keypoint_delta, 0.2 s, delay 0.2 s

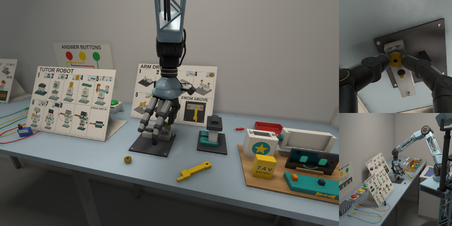R -5 282 553, -2 100 -3, -55 -3 -83, 17, tips 0 -21 175, 30 117 163, 0 19 177, -30 120 161. Base. Camera 369, 0 41 91, 100 0 0

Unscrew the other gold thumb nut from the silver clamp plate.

R502489498511501497485500509t500499501i500502498m500500500r500501499
